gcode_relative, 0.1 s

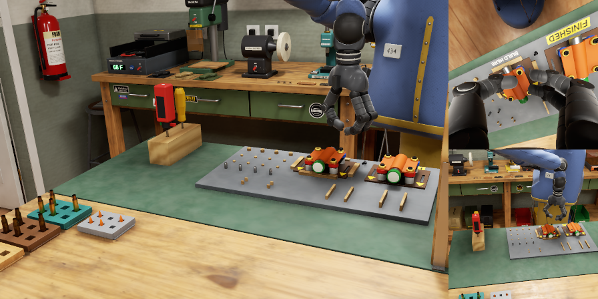R 505 43 108, 0 -1 -100, 8 100 -1, 19, tips 0 -21 159, 15 20 160, -15 20 161. Camera 1516 793 515, -59 -74 -34, -77 64 -6

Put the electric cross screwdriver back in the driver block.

G91 G1 X-2.5 Y2.4 Z-3.5 A0.0 B-0.3 C7.3 S19.3
M100 (middle) 0.0 -0.2 -0.9
